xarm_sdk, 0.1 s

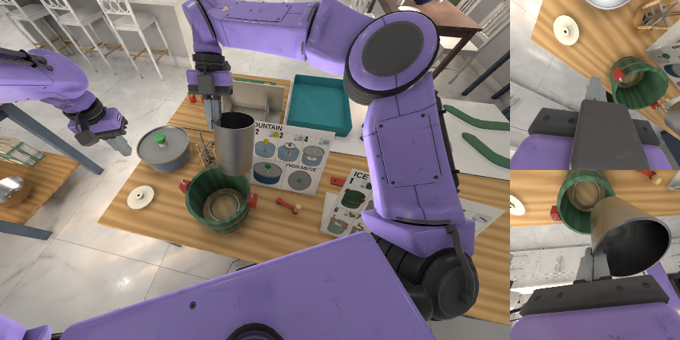R 476 -8 425, -45 16 -88, -34 -94 0, 6. L 521 257 353, 0 0 -100, 0 -100 0, 0. Base. Head -16 57. Camera 118 -19 739, 52 -15 -84, -27 -96 0
right.set_servo_cartesian([476.0, -8.5, 425.3, -179.8, 28.3, -19.8])
right.set_gripper_position(55)
left.set_servo_cartesian([521.2, 256.9, 353.4, 180.0, 0.0, -0.1])
left.set_gripper_position(0)
base.move(0.0, 0.0, 0.0)
head.move(-15.7, 57.5)

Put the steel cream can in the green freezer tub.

right.set_servo_cartesian([475.4, -8.9, 426.4, -180.2, 28.5, -20.0])
right.set_gripper_position(0)
left.set_servo_cartesian([520.9, 257.0, 353.5, 180.0, 0.0, -0.1])
base.move(0.1, 0.0, 0.0)
head.move(-16.0, 57.5)
